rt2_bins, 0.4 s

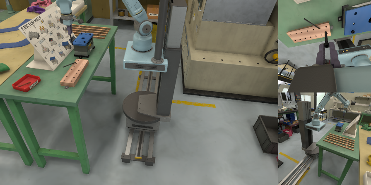R 512 257 1053, 0 0 -100, -6 -100 0, 12. Base. Camera 17 1475 1597, 2 -78 -63, -100 -7 4

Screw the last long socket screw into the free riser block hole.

0 143 64 125 129 128 126 231 128 128 128
